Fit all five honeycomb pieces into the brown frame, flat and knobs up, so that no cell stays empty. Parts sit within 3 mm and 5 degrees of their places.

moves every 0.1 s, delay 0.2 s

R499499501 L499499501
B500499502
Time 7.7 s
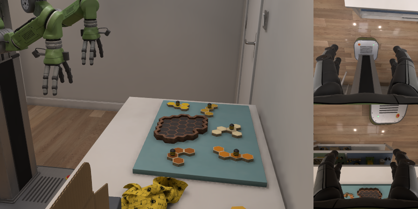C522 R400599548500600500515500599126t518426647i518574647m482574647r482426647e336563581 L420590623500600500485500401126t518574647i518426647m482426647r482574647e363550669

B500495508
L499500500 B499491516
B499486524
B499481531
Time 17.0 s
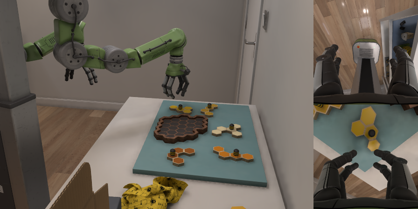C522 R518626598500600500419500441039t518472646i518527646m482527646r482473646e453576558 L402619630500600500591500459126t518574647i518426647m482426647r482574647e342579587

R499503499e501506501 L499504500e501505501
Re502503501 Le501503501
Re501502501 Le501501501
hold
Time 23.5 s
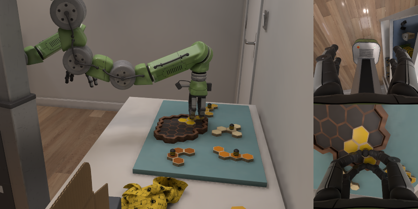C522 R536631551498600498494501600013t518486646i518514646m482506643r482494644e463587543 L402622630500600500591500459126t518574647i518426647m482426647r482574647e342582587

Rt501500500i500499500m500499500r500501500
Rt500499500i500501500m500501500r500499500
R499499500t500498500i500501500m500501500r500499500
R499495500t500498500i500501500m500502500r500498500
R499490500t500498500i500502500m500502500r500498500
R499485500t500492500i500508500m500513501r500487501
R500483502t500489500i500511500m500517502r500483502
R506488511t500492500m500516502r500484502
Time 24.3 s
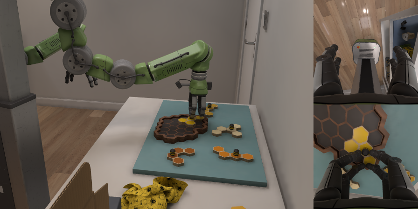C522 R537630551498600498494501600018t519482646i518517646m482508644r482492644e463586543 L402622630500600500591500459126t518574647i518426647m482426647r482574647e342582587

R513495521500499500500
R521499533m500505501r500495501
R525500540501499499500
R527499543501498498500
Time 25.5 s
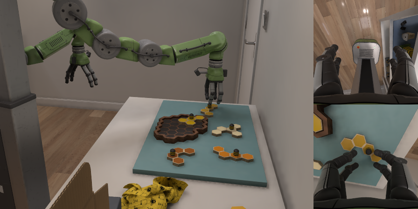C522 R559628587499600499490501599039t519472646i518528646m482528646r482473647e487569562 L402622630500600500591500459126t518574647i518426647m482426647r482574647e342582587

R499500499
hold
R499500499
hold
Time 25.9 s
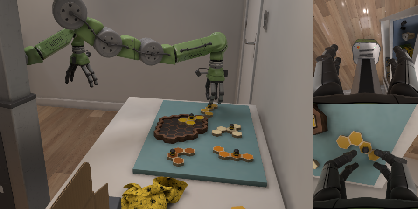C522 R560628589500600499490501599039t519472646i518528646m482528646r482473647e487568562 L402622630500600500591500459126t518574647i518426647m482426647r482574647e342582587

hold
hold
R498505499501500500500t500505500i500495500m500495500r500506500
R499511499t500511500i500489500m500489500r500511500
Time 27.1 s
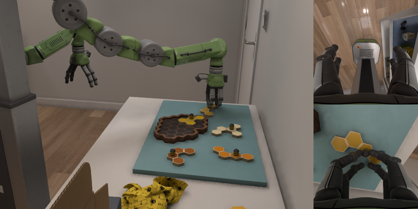C522 R560634589500600500490500599014t519486646i518515646m482510645r482490645e487570562 L402622630500600500591500459126t518574647i518426647m482426647r482574647e342582587

R498485499t500521490i500469484m500479488r500522488
R497479499t500519491i500471485m500481489r500519489
R494477496500499500500i500472486m500482490r500518490
R489479491500497500500t500518492i500473487m500483491r500517491
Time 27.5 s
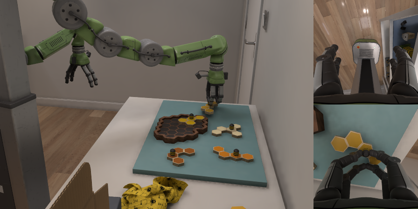C522 R560630588500600500490500599011t519487645i518514646m482505642r482495643e487569562 L402622630500600500591500459126t518574647i518426647m482426647r482574647e342582587

R476486480500493501500t500517493i500474488m500484492
R465492470500490501500i500475488m500485492r500516492
R458496464500488501500t500516493i500476489m500486493r500515493
R455498462499487501500t500515493i500478490m500487494r500513494
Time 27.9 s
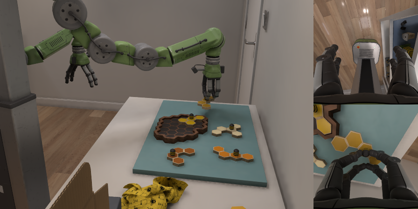C522 R553623582500600501482499598012t519487646i518514646m482505643r482495643e483573559 L402622630500600500591500459126t518574647i518426647m482426647r482574647e342582587

R454499462499487501500t500514494i500480491m500489495r500512494
R454500461499487501500t500513494i500481492m500490495r500510495
R454500461499487501500t500512495i500482493m500491496r500509496
R456500462499487502500i500483493
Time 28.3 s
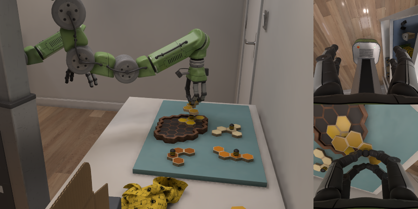C522 R532622564501600501462500592012t519486646i518514646m482506643r482495643e460584547 L402622630500600500591500459126t518574647i518426647m482426647r482574647e342582587

R459499465499488502500t500511495m500492496r500508496
R463499469499490502500i500484493
R472500476499492501500t500510496i500484494m500493497r500507497
R481500483499494501500
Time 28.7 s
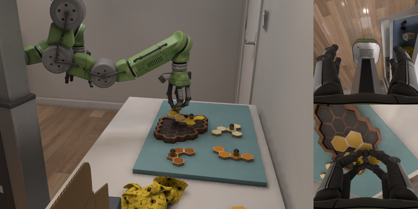C522 R516621550501600501448500585012t519486646i518515646m482506643r482494644e446585541 L402622630500600500591500459126t518574647i518426647m482426647r482574647e342582587

R488499490499496501500
R494499495
R497500498
R498501499500500501500i500486494m500494497r500506497
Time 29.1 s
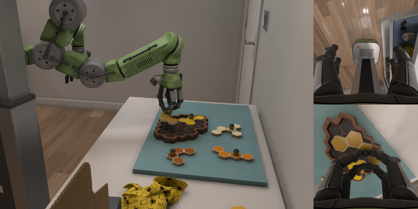C522 R509621544500600500441500581013t519486646i518515646m482506644r482494644e437584539 L402622630500600500591500459126t518574647i518426647m482426647r482574647e342582587

R499501499
R499501499
hold
hold
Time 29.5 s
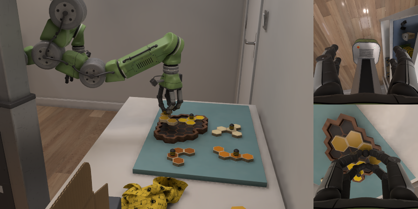C522 R509622543499600500441499581013t519486646i518515646m482506644r482494644e437584539 L402622630500600500591500459126t518574647i518426647m482426647r482574647e342582587

R499499500
Re495490499
Re496489500 Le500501500
hold
hold
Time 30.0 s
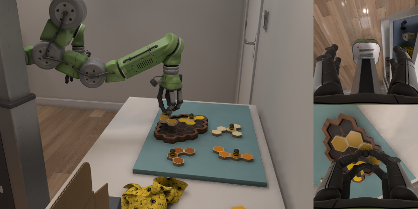C522 R509622544499600500441500581013t519486646i518515646m482506643r482494644e436582539 L402622630500600500591500459126t518574647i518426647m482426647r482574647e342582587

hold
R499503500500500499500
R499508500500500498500
R499511499
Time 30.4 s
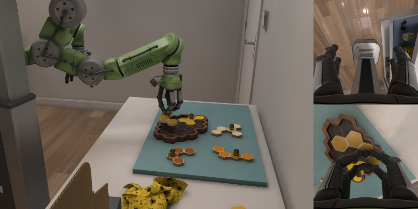C522 R509622544499600500441500581013t519486646i518515646m482506643r482494644e436581539 L402622630500600500591500459126t518574647i518426647m482426647r482574647e342582587

R498511499
R499509499
R499507500
R499507500
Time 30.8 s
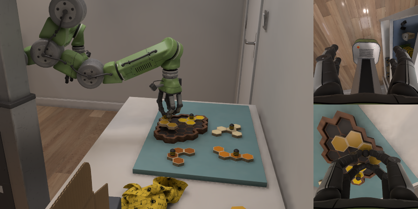C522 R509627544500600500441501581013t519486646i518515646m482506643r482494644e434585539 L402622630500600500591500459126t518574647i518426647m482426647r482574647e342582587

R498506499
R499504499
R499503500
hold
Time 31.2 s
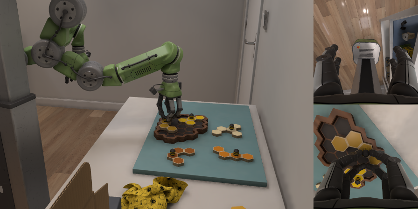C522 R509630544501600500441501581013t519486646i518515646m482506643r482494644e434587539 L402622630500600500591500459126t518574647i518426647m482426647r482574647e342582587

hold
R499499499
hold
Rt500508497i500489496m500495498r500505498
Rt500503499i500496499m500498499r500502499
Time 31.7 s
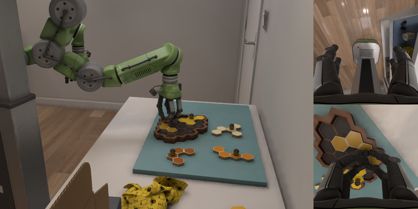C522 R509631544501600500441501581015t519485647i518516647m482507644r482493644e434587539 L402622630500600500591500459126t518574647i518426647m482426647r482574647e342582587

R499500499t500499500i500501500m500501500r500499500
Rt500499500i500501500m500501500r500499500
R499498500t500498500i500501500m500502500r500498500
R499495500t500498500i500502500m500502500r500498500
R499491500t500494500i500505500m500508501r500492501
R499485499500499500500t500489500i500511500m500515502r500484502
R502482499500497500500m500516502r500484502
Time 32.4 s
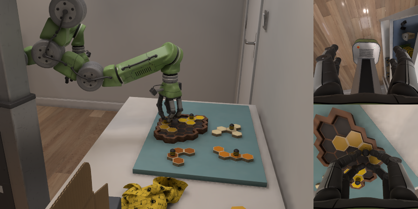C522 R509630544501600500441501581019t519483647i518518647m482509644r482491644e434587539 L402622630500600500591500459126t518574647i518426647m482426647r482574647e342582587

R513488498500490500500i500506500m500512502r500488502
R526496496500482500500m500507501r500493501
R540499495500473500500
R551499494500466500500
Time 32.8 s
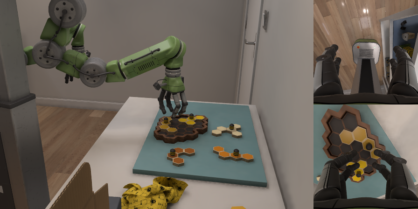C522 R515625543500600500430500571039t519473647i518528647m482526647r482474647e441582539 L402622630500600500591500459126t518574647i518426647m482426647r482574647e342582587

R555499493500463499500m500501500
R554499493501463499500
R554499493501463499500
R553498493500464498500
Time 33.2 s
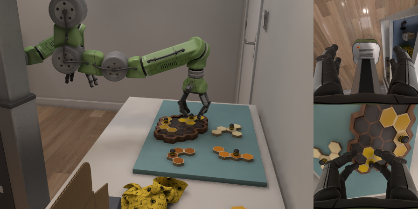C522 R536625541499600500405499532039t519473647i518528647m482527647r482472647e457577539 L402622630500600500591500459126t518574647i518426647m482426647r482574647e342582587

R549501494500467498500
R543503495500470498500
R533504496501477498500
R523504497501484498500
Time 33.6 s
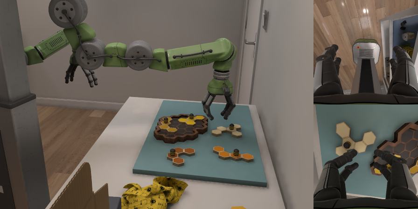C522 R558626538498600500402498481039t519473647i518528647m482528647r482472647e479567538 L402622630500600500591500459126t518574647i518426647m482426647r482574647e342582587

R513503498500490498500
R505501499
R500500500500499498500
R499500499
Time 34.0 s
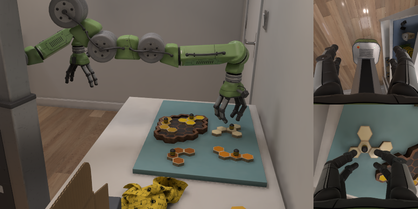C522 R567628537499600500408499460039t519473647i518528647m482528647r482472647e490559537 L402622630500600500591500459126t518574647i518426647m482426647r482574647e342582587

R499501499
R499501499500500500500
hold
hold
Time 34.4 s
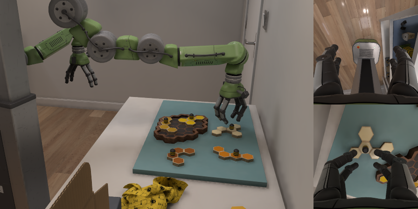C522 R568629537500600500409500459039t519473647i518528647m482528647r482472647e490560537 L402622630500600500591500459126t518574647i518426647m482426647r482574647e342582587

hold
R498505500t500503500i500497500m500497500r500503500
R498511500t500509500i500491500m500492500r500509500
R499511500t500512500i500488500m500488500r500512500
R499508500t500511500i500488500m500488500r500512500
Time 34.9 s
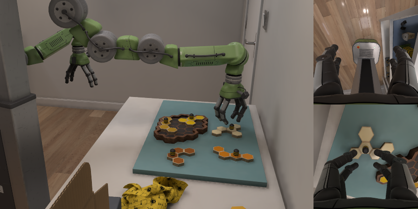C522 R567630537500600500409500459038t519473647i518527647m482527647r482473647e490561537 L402622630500600500591500459126t518574647i518426647m482426647r482574647e342582587

R499505500t500505499i500493498m500493498r500507498
Rt500514494i500479491m500480491r500521491
Rt500520490i500471485m500473486r500527485
R498498500t500521490i500471485m500477488r500524487
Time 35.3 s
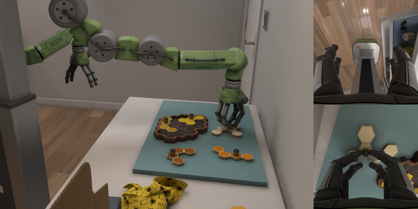C522 R568634537500600500409500459015t519485647i518516647m482515646r482485647e491562537 L402622630500600500591500459126t518574647i518426647m482426647r482574647e342582587

R498495500r500518490
R498491499t499519491i500473486m500483491
R497484499500504500500m500484492r500517491
R494479499500510500500t500518491i500474487r500516492
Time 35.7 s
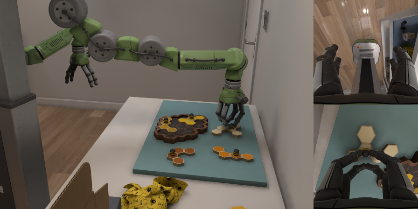C522 R567634537500600500409500459012t519487646i518514646m482505642r482495642e490562537 L402622630500600500591500459126t518574647i518426647m482426647r482574647e342582587

R489478497500520500500
R484479496500531500500t500517492i500475488m500485493r500515492
R481485496500538500500m500486493
R479492496500540501500i500476488
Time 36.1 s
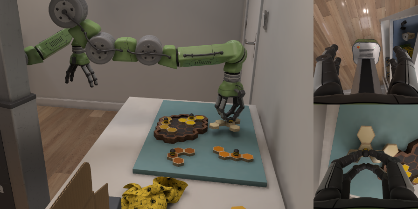C522 R565626537500600500403500475012t519486646i518514646m482505642r482495642e488562537 L402622630500600500591500459126t518574647i518426647m482426647r482574647e342582587

R479497495500541501500r500514493
R480499495500541501500
R479499496500542501500
R479499495500542501500t500516493i500477489m500487493e485511499
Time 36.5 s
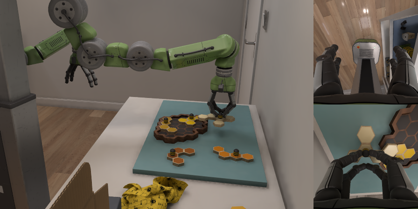C522 R557622535501600500406501534012t518486646i518514646m482506642r482495643e480568536 L402622630500600500591500459126t518574647i518426647m482426647r482574647e342582587

R480499495500541500500e486510499
R480499495500540500500e485510499
R479500495500540501500r500513493
R480499495500541501500i499478490m500488494
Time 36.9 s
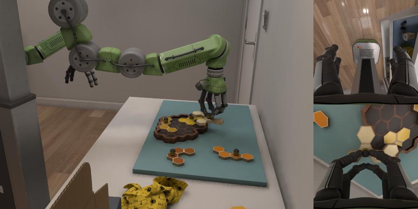C522 R549622533501600500445500583012t518486646i518514646m482506642r482495643e472574536 L402622630500600500591500459126t518574647i518426647m482426647r482574647e342582587

R480499496500541501500i499478490
R480499496500540500500i499478490
R482499496500537500500
R484498496500533501500
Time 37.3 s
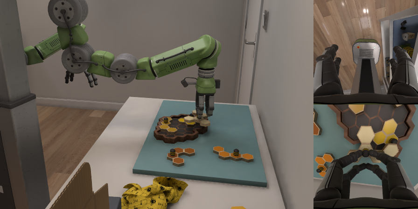C522 R540622531500600500504500600012t518486646i518514646m482506642r482495643e465579535 L402622630500600500591500459126t518574647i518426647m482426647r482574647e342582587

R488498497500525501500e491499499 Le500501500
R491499497500517500500
R494498498500510500500
R496498499500504501500
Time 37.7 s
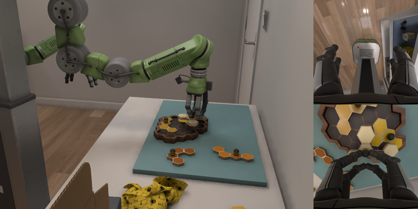C522 R534621530500600500551500586012t518486646i518514646m482506642r482495643e460582535 L402622630500600500591500459126t518574647i518426647m482426647r482574647e342582587

R498499500500501501500t500515493i499479490r500512494
R499501500
R499501500i499479490
Ri499478490
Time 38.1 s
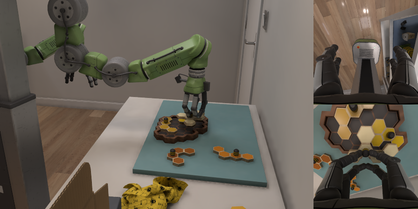C522 R532621529499600499559501581012t518486646i518514646m482506642r482495643e459582535 L402622630500600500591500459126t518574647i518426647m482426647r482574647e342582587

Rt500516493i499478490
Ri499478490
Ri498478490
Ri498478490
R499500499i498478490
R499505499500501499500i498479490
R498509500500502499500i498479490
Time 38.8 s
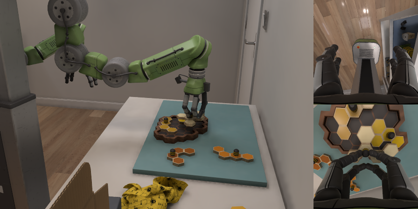C522 R532622529499600499559501581012t518486646i518514646m482506642r482495643e459582535 L402622630500600500591500459126t518574647i518426647m482426647r482574647e342582587

R498510500500502499500i498479490
R499510500i498479490
R499509499i498479490
R499508499i498479490
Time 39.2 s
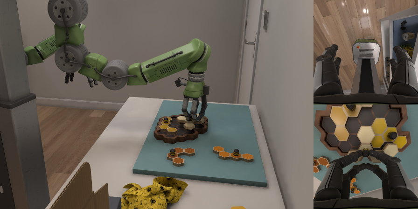C522 R532626530500600499561500580012t518486646i518514646m482506642r482495643e458586535 L402622630500600500591500459126t518574647i518426647m482426647r482574647e342582587

R499507499i498479490
R499506500i498479490
R499504500i498479490
R498503499i498479490
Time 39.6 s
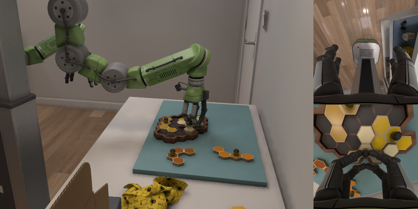C522 R532630529500600499561500580012t518486646i518514646m482506642r482495643e457587535 L402622630500600500591500459126t518574647i518426647m482426647r482574647e342582587

Ri498479490
Ri498479490
Ri498479490m500489494
R499499500i498479490
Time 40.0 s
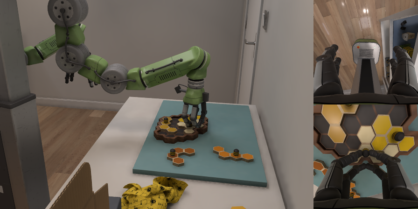C522 R532631529501600499561500580014t518486646i518515647m482506643r482494643e457588535 L402622630500600500591500459126t518574647i518426647m482426647r482574647e342582587

Rt500512495i498484494m500491496r500509496
Rt500504499i499494499m500497499r500503499
R499500500t500499500i500501500m500501500r500499500
Rt500499500m500501500r500499500
R499499499t500499500i500502500m500501500r500498500
R499495499t500498500i500502500m500502500r500498500
R498490500t500494500i500506500m500507501r500492501
R498485499500501500500t500489500i500511500m500516502r500484502
R497482496500502500500m500516503r500484503
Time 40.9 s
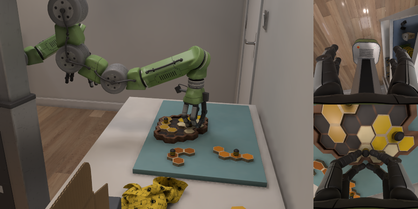C522 R532631529500600500561500580018t518484647i518517646m482508643r482492643e457588535 L402622630500600500591500459126t518574647i518426647m482426647r482574647e342582587

R492487484500508500500m500513502r500488502
R485495469500516500500t500498500r500493501
R478499455501524500500e485500486 Le500501500
R474500444500529500500e485500484
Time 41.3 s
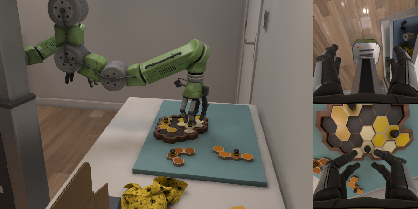C522 R531625526501600499565500576038t518473647i518527647m482524646r482476646e457585534 L402622630500600500591500459126t518574647i518426647m482426647r482574647e342582587

R472500441500531500500e486500484 Le500501500
R472500442500531500500
R475502446499528500500
R478505453499525500500m500501500
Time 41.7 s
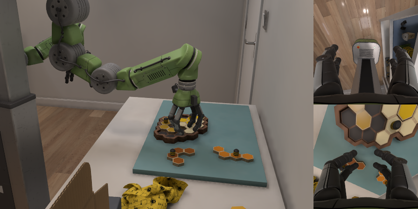C522 R520625504501600500590499543040t518472647i518528647m482527646r482473646e450586527 L402622630500600500591500459126t518574647i518426647m482426647r482574647e342583587

R483505464500519500500
R488505475500513501500
R492503485499508501500
R496501493
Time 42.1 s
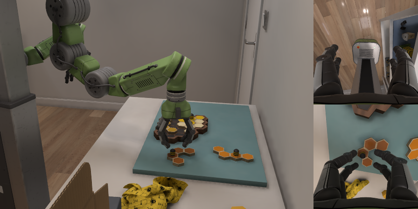C522 R511627483501600501600499507040t518472647i518528647m482527646r482472646e447588521 L402622630500600500591500459126t518574647i518426647m482426647r482574647e342583587

R498500498
R499500500
R499501501
hold
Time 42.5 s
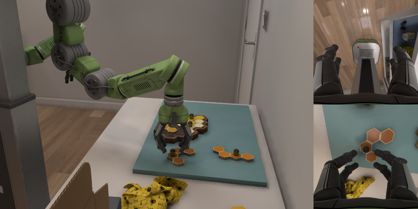C522 R509628479500600500600500500040t518472647i518528647m482528646r482472646e447588519 L402622630500600500591500459126t518574647i518426647m482426647r482574647e342583587

R499501500
hold
hold
hold
